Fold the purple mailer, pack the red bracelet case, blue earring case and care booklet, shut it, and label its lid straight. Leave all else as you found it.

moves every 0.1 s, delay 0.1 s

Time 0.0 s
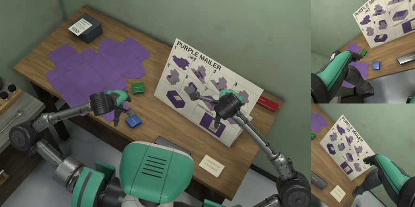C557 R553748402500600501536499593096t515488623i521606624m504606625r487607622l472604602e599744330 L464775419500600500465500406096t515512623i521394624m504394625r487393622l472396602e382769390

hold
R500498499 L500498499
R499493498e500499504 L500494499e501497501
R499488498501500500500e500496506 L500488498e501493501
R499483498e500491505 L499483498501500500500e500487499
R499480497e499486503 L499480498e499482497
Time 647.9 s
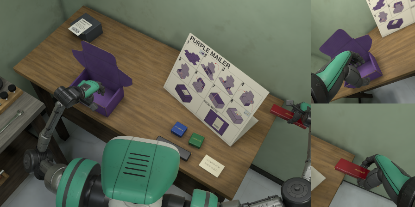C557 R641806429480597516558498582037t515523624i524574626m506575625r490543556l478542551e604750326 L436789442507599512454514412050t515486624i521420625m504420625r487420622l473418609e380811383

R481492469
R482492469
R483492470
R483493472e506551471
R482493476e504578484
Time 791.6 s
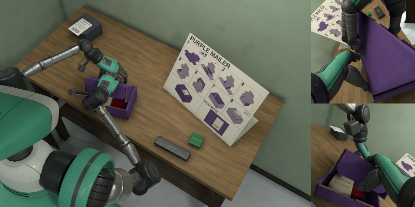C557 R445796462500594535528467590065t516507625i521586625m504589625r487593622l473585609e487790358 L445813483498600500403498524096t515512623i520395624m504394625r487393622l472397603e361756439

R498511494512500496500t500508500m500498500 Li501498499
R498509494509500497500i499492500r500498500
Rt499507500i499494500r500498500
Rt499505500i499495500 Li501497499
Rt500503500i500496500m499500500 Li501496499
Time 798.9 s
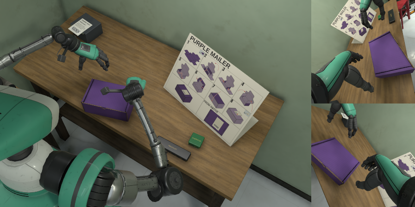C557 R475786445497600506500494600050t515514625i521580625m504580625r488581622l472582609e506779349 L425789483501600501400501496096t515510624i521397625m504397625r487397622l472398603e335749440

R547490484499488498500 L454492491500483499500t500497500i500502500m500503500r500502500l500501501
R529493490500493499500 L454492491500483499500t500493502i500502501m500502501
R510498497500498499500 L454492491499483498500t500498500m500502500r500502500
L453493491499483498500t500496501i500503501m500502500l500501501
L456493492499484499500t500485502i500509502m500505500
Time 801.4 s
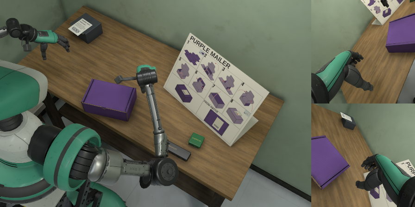C557 R484783458500600505492495600050t515514625i521580625m504580625r488581622l472582609e501773356 L386783500505600502410505457093t515507624i521399625m504400626r487407622l472402606e289740447

Lt500504499i502496499m502495500r503546451l507557466
Lr502521460l505534454
Li500499500l501508467
Lr500500495l499497487
Rt500499500l500501500 Li500503501r500500495l500499494
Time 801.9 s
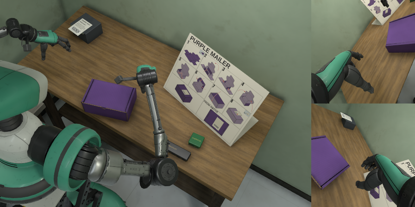C557 R484783458500600505492495600050t515514625i521580625m504580625r488581622l472582609e501773356 L386783499505600502410505457096t515512623i524394624m507394626r490460571l479462564e289740447

R492502501500502500500t500497500i500502500m500502500r500502500l500502500 L500500507501498499500t500496501i500502501m500501500
R481505502499505500500t500499500i500501500m500501500r500501500l500501500 L500501517503496496500t500484504i500508503m500508501r500500497l501500497
R473507503498507500500t500496500i500504500m500504500r500504500l500504500 L500503524504495494500t500496501i500503501m500504500l500500499
R471508503498508500500t500499500i500501500m500501500r500501500l500501500 L499504526504494494500t500495501m500501500
R471509503499508500500t500495500i500505500m500505500r500505500l501502500 L499504526504494495500t500486501i500505501m500504500r500499498l500500499
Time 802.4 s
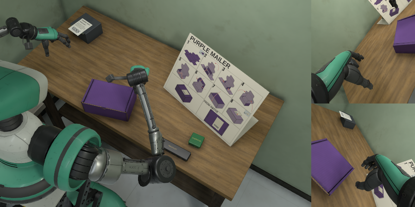C557 R475785459500600504499496600056t515511625i521582626m504583625r488583622l472586609e499775359 L386784507510599507413512453090t515504625i524400626m507399626r490460566l479461559e289741448

R471508503499507500500t500499500i500501500m500501500r500501500l500502500 L500503526505494495500t500500499i500502499m500503499r500499500l501500500
R471508503499507500500t500494500i500506500m500506500r500505500l500505499 L500503525505494494500t500504498i500501499m500503499
R471508503498508500500t500498500i500501500m500501500r500501500l500501500 L500503525504494494500t500506498i500500499m500503500r500500501l500500501
R471508503498508500500t500494500i500506500m500506500r500506500l500505499 L499503526505493494500t500499499i500504500m500505500
R471508504499507500500t500498500i500502500m500502500r500502500l500502500 L499503526505493494500t500496500i500502500m500503500
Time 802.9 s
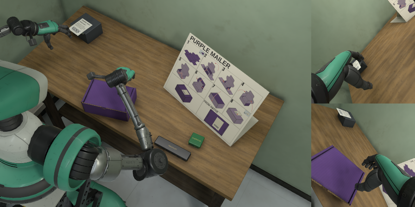C557 R460790460500600501514499599065t515507625i521587626m504587625r488587622l473589609e493780367 L386786522519597516420525445083t515502625i524403626m506404625r490460566l479461559e292744449

R471510503499507500500t500494500i500506500m500506500r500506500l500505498 L500504525505494494500t501483501i500508501m500508500r500500498l500500498
R472512503498507501500t500498500i500502500m500502500r500502500l500501500 L501503525505494495500t500498500i500502500m500503500r500500499l501500500
R478516502499506501500t500496500i500504500m500504500r500504500l500504498 L500503526504494495500t500499500i500503500m500504500r500500501
R487522501 L500503526504494494500t499502499i500501499m500503500r500500501l500500501
R495522500500501500500 L500504525505494494500t500498500i500503500m500505500
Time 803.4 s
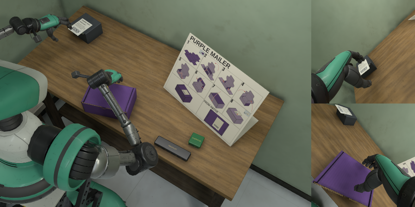C557 R446797462499600499526501597078t515501625i521594626m504593625r487594622l473594607e484785374 L386788536527593526430537438069t515494625i524409626m506411625r490460566l479461559e295748451

R499517499l500500501 L500503525505493494500t500497500i500504500
R500510499l500498501 L501503526505493494500t500497500i500505500m500504500e511506506
Rl499500500 L500503526505494495500t500497500m500503500
Rl500501499 L500502519504496496500t500497500i500504500
Rl499503499 L500502509t500490499i500505500m500506499r500500498l501500499
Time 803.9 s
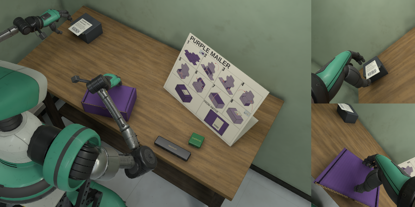C557 R446803462500600500526500596080t515499625i521595626m504595625r487595622l473593608e483787372 L387789550532587536442549435059t515490625i524415625m506417625r490460566l478461560e301751454

Lt501478497i499511499m500512498r500500497l501500497
Rm501500501 L500500500500499500500t500497500i500502500m500501500r500500501l501500500
Lt500509501i500497500m500494501r500500502l500500501
Ll500500502
R500503500 Lt500507500
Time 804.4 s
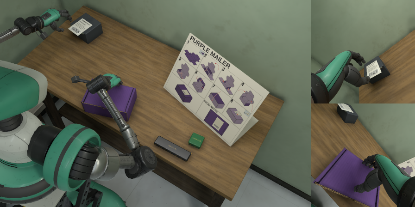C557 R446803462500600500526500596080t515499625i521595626m504594625r487595622l472595607e483787372 L387789551533587538443550434050t515485625i523419625m506419625r490460566l479461559e302752455

hold
hold
L500499501
hold
hold
R500503501m500501502
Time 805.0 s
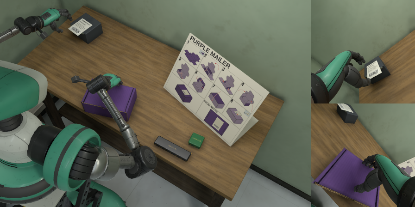C557 R446803462500600500526500596080t515499625i521595626m504594625r487595622l472595607e483787372 L387789551533587538443550434056t515489624i523418625m506418625r490460566l479461560e302752455

R497503508498502500500
R495503516498505500500
R493504521498506501500
R493504522498505501500m501506501 L500501502
R493505522499505501500t500500499m502507500
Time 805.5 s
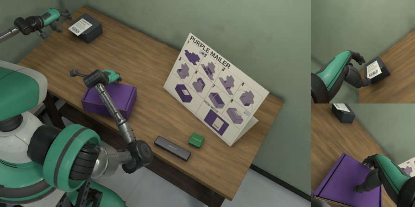C557 R444803468500600499533501594080t515499625i521595626m504593627r487595622l472595607e480787378 L387789551533587538443550434056t515489624i523418625m506418625r490460566l479461560e302752455

R494500521500506500500m500501499
R494499520500506500500m500499499
R494499520501506500500t501502500m499498499
R494500521501506500500
R493500521500506500500
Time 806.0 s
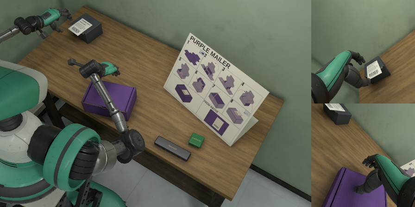C557 R441803480499600498543502590081t514499624i521595626m504595625r487595622l472595607e472785388 L387789551533587538443550434056t515489624i523418625m506418625r490460566l479461560e302752455

R494500521500506500500
R494500520501506500500t502502501
R494500520501506499500
R494500520501506499500
R494501521501506500500
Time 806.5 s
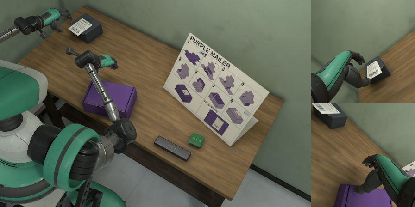C557 R437803491499600498553502585081t515498624i521595626m504594625r487595622l472595607e464781397 L387789551533587538443550434056t515489624i523418625m506418625r490460566l479461560e302752455

R494501520501506500500
R496500512
Rt499500500
Rt499499500
hold
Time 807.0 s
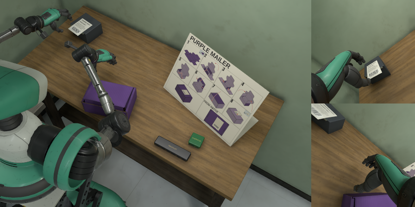C557 R435803498499600499558502581079t516500625i521595626m504594625r487595622l472595607e458778403 L387789552533587538443550434056t515489624i523418625m506418625r490460566l479461560e302752455

R500498500
R501488499500501500500 L500500500
R502476497500500500500t500501500i500498500m500499500r500499500l500499500e506492505
R507469492500498500500t500506500m500498500
R513468487501497500500t500501500i500499500l500499500e520492499
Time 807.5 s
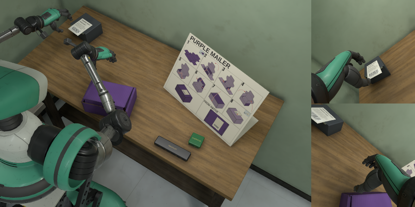C557 R436797497499600499558501582079t515500625i521593626m504594625r487594622l472594607e459776404 L387789552533587538443550434056t515489624i523418625m506418625r490460566l479461560e302752455

R516478483501495500500t500501500i500499500r500497500l500498501e529494493
R518489482501493499500t500513500i500492500m500495500r500494500l500496502e532496487
R518496482501493499500t500501500i500499500m500498500r500499500e529501483
R518497482501493500500t500502499i500496499m500495500r500496500l500495501
R518498481500493500500t500502500i500498500m500498500r500496500
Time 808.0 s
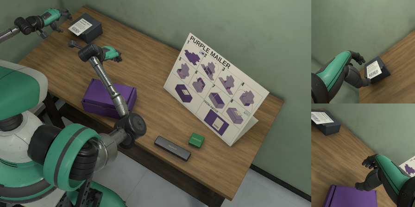C557 R445788488500600502549498587067t515507625i521589626m504590625r487590622l472590609e473774399 L387789551533587538443550434056t515489624i523418625m506418625r490460566l479461560e302752455

R518496482501492500500t500517499i500491500m500495500r500494500l500497500
R518497482501492500500t500502500i500496500m500496500r500497500l500498500
R519497482501493500500t500505500i500495500r500494500l500496500
R519497482501493500500t501517497i500488499m500492499
R518497483501493499500t500502500i500495500m500496500l500496500
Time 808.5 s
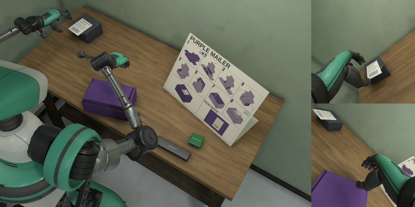C557 R455787478500600504537496593051t515516625i521581625m504584625r488582622l473584609e484777388 L387789551533587538443550434056t515489624i523418625m506418625r490460566l479461560e302752455

R518497483501492499500m500495500r500497500l500497500
R518497482501492500500t499494501i500500501m500498501r500497500
R519497482501493500500i500499500m500501500r500495500l500496500
R519497482501493500500t500509499i500495499m500499500r500494500l500494500
R518497482501493500500t500502500i500497500m500497500r500498500l500498500
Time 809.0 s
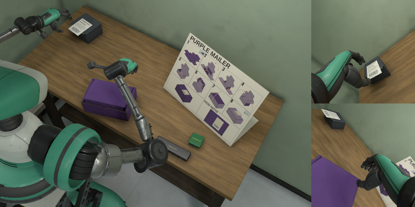C557 R465785469501600507523493597043t515519624i521575625m504579625r488576622l473578609e493777374 L387789551533587538443550434056t515489624i523418625m506418625r490460566l479461560e302752455

R518497482501493499500t500504500i500496500m500495500r500495500l500495500
R519498482501493499500i500497500m500495500
R517498484501493500500m500495500e514489473
R511498490500495500500t500504500i500498500m500499500
Rt501512497i500494499m500498499
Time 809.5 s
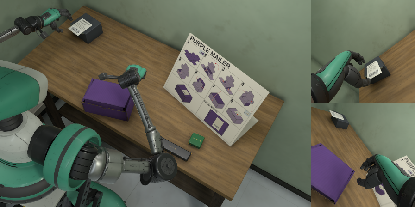C557 R474784460501600509511491599031t515524624i521570625m504571625r488570622l473572609e500773360 L387789551533587538443550434056t515489624i523418625m506418625r490460566l479461560e302752455

Rt500499500i500500501m500498500
Ri500502500
hold
Ri500501500
R500501498501502501500t500497500i500503500m500503500r500503500l500502500
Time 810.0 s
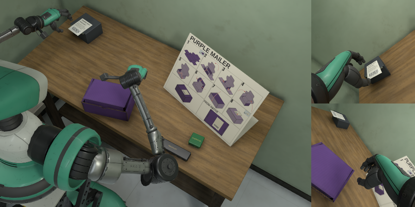C557 R474784459501600508510492599030t515525624i521569625m504570625r488570622l473572609e501772358 L387789551533587538443550434056t515489624i523418625m506418625r490460566l479461560e302752455

R501503496501506502500t500497500
R501504494501508503500t500495500i500505500m500505500r500505500l500505500
R501504494501509503500m500503500
R501506494500509504500t500495500i500505500m500504500r500504500l500505500
R502505494500509504500m500503500
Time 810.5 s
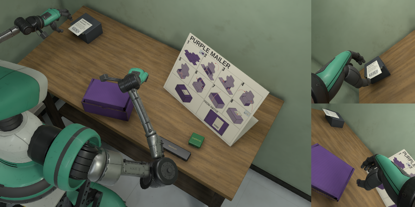C557 R475786457497599510522491597040t515519624i521575625m504575625r488575622l473577609e501773356 L387789551533587538443550434056t515489624i523418625m506418625r490460566l479461560e302752455

R501505494501509503500t500495500i500504500m500504500r500504500l500504500
R501505494501509503500t500496500i500503500m500504500r500504500l500503500
R501505494501509503500t500496500i500504500m500504500r500504500l500504500
R501505494501509503500t500496500i500504500m500504500r500504500l500504500
R501505494501509503500t500496500i500504500m500504500r500504500l500504500
